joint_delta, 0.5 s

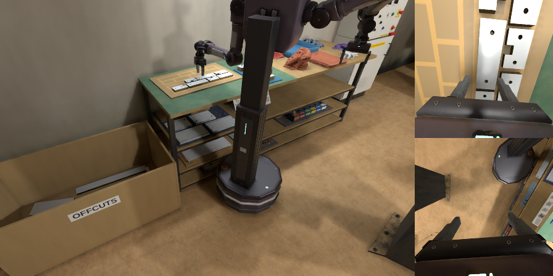R joints 14 119 -30 131 -61 13 123, 301 -413 1137, 0 0 -100, 0 100 0, 110. L joints -2 0 70 94 32 -94 55, 151 584 905, 0 0 -100, -39 -92 0, 63. Torso joints 911. Base. Camera -1300 -498 1635, 65 46 -61, 57 -82 0

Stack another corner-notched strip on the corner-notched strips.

R499499501499499500500500 L504499711493444502350500 B500500500
